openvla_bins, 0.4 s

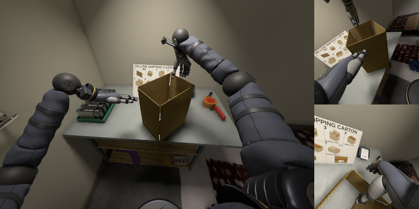R 126 -181 654, -17 82 54, 64 -33 70, 90, tips 15 -6 124, 21 99 126, 4 99 125, -13 100 122, -28 99 105. L -173 43 494, 22 83 52, -67 51 -54, 30, tips 55 -104 74, 27 -144 97, 4 -153 102, -17 -145 97, -39 -121 88. Base. Head -19 41. Camera 1397, 0 -75 -66

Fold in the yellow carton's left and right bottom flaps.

107 135 134 131 144 125 238 128 128 128 128 128 128 128 128 128 128 128 128 128 128 128 128 123 128 170 145 177 79 128 128 128 128 128 128 128 128 128 128 128 128 128 128 128 128 128 128 128 128
